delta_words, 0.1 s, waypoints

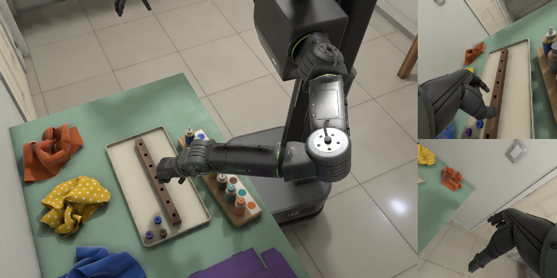R -247 817 1169, 0 100 0, -96 0 -29, 81, tips 13 -10 103, 18 89 104, 3 90 105, -11 90 102, -24 88 86. L -101 976 611, 1 100 1, 92 0 -38, 22, tips 13 -16 104, 13 -63 105, 5 -36 62, -8 -35 55, -18 -33 49. Base. Camera 1065, 0 79 61, 100 0 0

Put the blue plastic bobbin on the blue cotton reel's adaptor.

R right 0 L left 32 down 29 near 70 ccw 6 open 1t500500500i500500499m500500499r500500500l500500499 B500500500
